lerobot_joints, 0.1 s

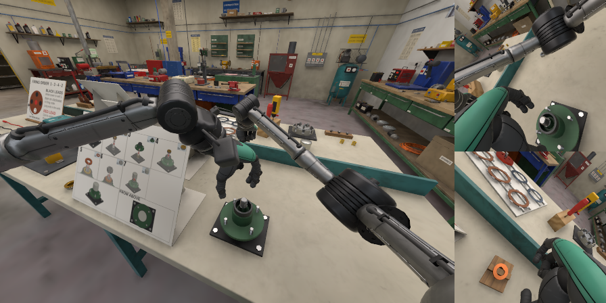R joints 76 19 -48 69 27 -91 50, 686 -157 107, -1 0 -100, 93 -36 -1, 29, tips 16 16 107, 16 77 107, 6 43 74, -10 40 66, -22 39 60. L joints 100 29 -76 114 86 -68 20, 396 -79 175, 0 1 -100, -39 92 0, 64, tips 15 -8 125, 24 -86 126, 7 -86 126, -10 -40 65, -21 -39 59. Torso joints 237. Base. Camera 152 -14 430, 83 -13 -53, -14 -99 2
{"right_j1.pos": 76.5, "right_j2.pos": 19.0, "right_j3.pos": -47.7, "right_j4.pos": 69.5, "right_j5.pos": 26.6, "right_j6.pos": -90.6, "right_j7.pos": 50.5, "right_grip.pos": 30, "right_thumb_x.pos": 16.0, "right_thumb_y.pos": 16.4, "right_thumb_z.pos": 106.7, "right_index_x.pos": 16.0, "right_index_y.pos": 77.3, "right_index_z.pos": 107.5, "right_middle_x.pos": 6.4, "right_middle_y.pos": 43.4, "right_middle_z.pos": 73.9, "right_ring_x.pos": -10.1, "right_ring_y.pos": 40.0, "right_ring_z.pos": 66.1, "right_little_x.pos": -21.5, "right_little_y.pos": 39.2, "right_little_z.pos": 59.7, "left_j1.pos": 100.1, "left_j2.pos": 29.2, "left_j3.pos": -76.0, "left_j4.pos": 114.0, "left_j5.pos": 85.9, "left_j6.pos": -68.2, "left_j7.pos": 19.8, "left_grip.pos": 66, "left_thumb_x.pos": 15.1, "left_thumb_y.pos": -7.6, "left_thumb_z.pos": 124.6, "left_index_x.pos": 23.7, "left_index_y.pos": -86.0, "left_index_z.pos": 125.7, "left_middle_x.pos": 6.6, "left_middle_y.pos": -86.3, "left_middle_z.pos": 125.7, "left_ring_x.pos": -10.1, "left_ring_y.pos": -40.3, "left_ring_z.pos": 64.8, "left_little_x.pos": -21.3, "left_little_y.pos": -38.9, "left_little_z.pos": 59.2, "t1.pos": 237.0, "forward.pos": 0.0, "left.pos": 0.0, "turn_left.pos": 0.0}

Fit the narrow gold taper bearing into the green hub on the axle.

{"right_j1.pos": 76.9, "right_j2.pos": 13.9, "right_j3.pos": -49.5, "right_j4.pos": 61.6, "right_j5.pos": 23.6, "right_j6.pos": -86.4, "right_j7.pos": 52.9, "right_grip.pos": 30, "right_thumb_x.pos": 15.9, "right_thumb_y.pos": 15.7, "right_thumb_z.pos": 106.6, "right_index_x.pos": 15.8, "right_index_y.pos": 77.7, "right_index_z.pos": 107.6, "right_middle_x.pos": 6.3, "right_middle_y.pos": 43.3, "right_middle_z.pos": 73.3, "right_ring_x.pos": -10.2, "right_ring_y.pos": 40.3, "right_ring_z.pos": 65.5, "right_little_x.pos": -20.7, "right_little_y.pos": 39.2, "right_little_z.pos": 59.2, "left_j1.pos": 103.9, "left_j2.pos": 35.9, "left_j3.pos": -72.3, "left_j4.pos": 120.2, "left_j5.pos": 87.4, "left_j6.pos": -73.5, "left_j7.pos": 29.2, "left_grip.pos": 66, "left_thumb_x.pos": 15.0, "left_thumb_y.pos": -7.8, "left_thumb_z.pos": 124.6, "left_index_x.pos": 23.7, "left_index_y.pos": -86.0, "left_index_z.pos": 125.7, "left_middle_x.pos": 6.6, "left_middle_y.pos": -86.5, "left_middle_z.pos": 125.7, "left_ring_x.pos": -10.1, "left_ring_y.pos": -40.4, "left_ring_z.pos": 66.0, "left_little_x.pos": -21.0, "left_little_y.pos": -38.9, "left_little_z.pos": 59.3, "t1.pos": 237.0, "forward.pos": -0.1, "left.pos": 0.0, "turn_left.pos": 0.0}
